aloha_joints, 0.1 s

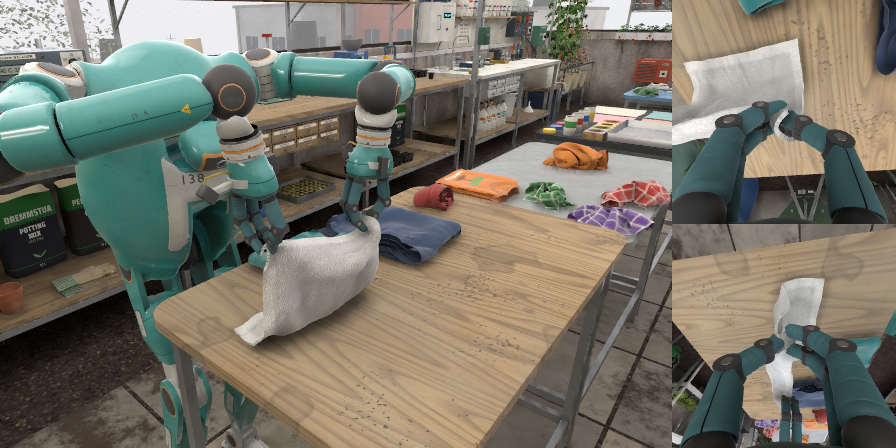R joints 82 51 -56 97 91 -91 -117, 479 -110 999, 3 17 -98, -100 0 -3, 0, tips 0 -7 144, 12 9 145, -12 8 145. L joints 86 49 -66 93 -87 89 137, 483 110 967, -3 -10 -99, 24 97 -11, 0, tips 0 5 142, 12 -5 145, -12 -8 145. Torso joints 482. Base. Camera 1024 -510 1317, -65 65 -39, 71 70 -1
[1.497, 0.853, -1.149, 1.615, -1.523, 1.547, 2.398, 0.00, 0.000, 0.005, 0.142, 0.012, -0.005, 0.145, -0.012, -0.008, 0.145, 1.432, 0.888, -0.982, 1.701, 1.580, -1.592, -2.046, 0.00, 0.000, -0.007, 0.144, 0.012, 0.009, 0.145, -0.012, 0.008, 0.145, 0.482, 0.000, 0.000, 0.000]

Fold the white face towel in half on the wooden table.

[1.483, 0.811, -1.156, 1.493, -1.539, 1.519, 2.307, 0.00, 0.000, -0.012, 0.133, 0.012, 0.008, 0.137, -0.012, 0.008, 0.137, 1.424, 0.849, -1.001, 1.607, 1.533, -1.561, -2.108, 0.00, 0.000, 0.000, 0.140, 0.012, 0.003, 0.143, -0.012, 0.001, 0.143, 0.482, 0.000, 0.000, 0.000]
